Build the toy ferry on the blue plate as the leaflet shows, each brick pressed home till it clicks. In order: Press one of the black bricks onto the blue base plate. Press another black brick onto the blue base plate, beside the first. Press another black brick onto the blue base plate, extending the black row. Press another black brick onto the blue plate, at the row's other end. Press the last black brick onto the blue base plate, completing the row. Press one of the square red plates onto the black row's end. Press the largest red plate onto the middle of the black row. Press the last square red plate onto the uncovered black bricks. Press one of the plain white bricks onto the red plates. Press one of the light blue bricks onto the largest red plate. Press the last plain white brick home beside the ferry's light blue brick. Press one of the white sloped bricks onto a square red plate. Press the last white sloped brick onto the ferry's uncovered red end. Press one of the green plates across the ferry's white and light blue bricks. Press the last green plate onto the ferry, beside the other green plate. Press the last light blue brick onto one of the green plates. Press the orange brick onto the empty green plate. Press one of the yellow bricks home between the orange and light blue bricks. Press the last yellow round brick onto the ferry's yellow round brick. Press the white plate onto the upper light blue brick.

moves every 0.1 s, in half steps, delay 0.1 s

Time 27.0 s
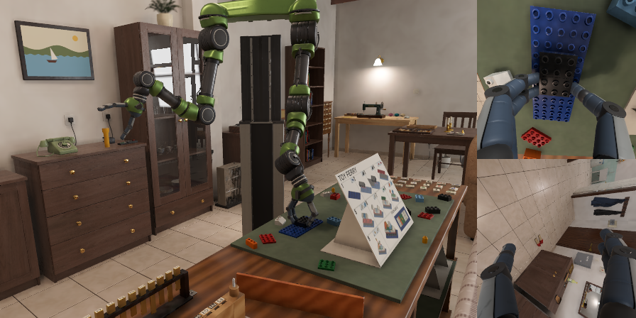C512 R365536615433552447458415469126t500425646i512574647m488574647e453535685 L558631563499600502575502434041t500527643i512469646m488469645e566527642

L501496502t500494498i500506499m500506499
Lt500501500i500499500m500499500
Lt500502500i500498500m500498500
Lt500503500i500497500m500497500
Lt500503500i500496500m500496500
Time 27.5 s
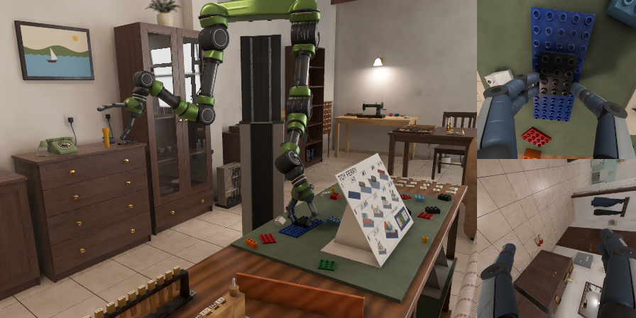C512 R365536614433552447458415469126t500425646i512574647m488574647e453536685 L558630563499600503575502434046t500530644i512467646m488467646e567528644

Lt500507501i500495500m500495500
Lt500507501i500497500m500497500
hold
Lt500503501m500500501
hold
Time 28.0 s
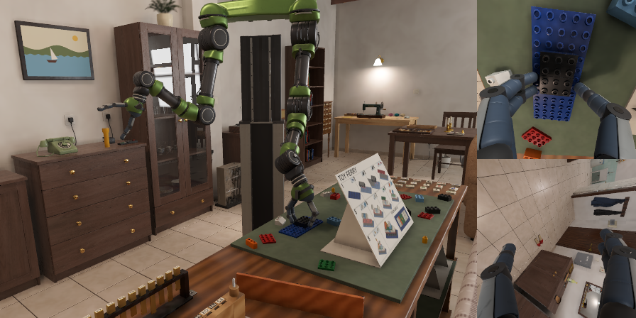C512 R365536614433552447458415469126t500425646i512574647m488574647e453535685 L558630563499600502575502434058t500538645i512463646m488463646e567527644

hold
L502494503
L501480502
L505466504500496500500
L518464509497480507500
L537472519496458515500
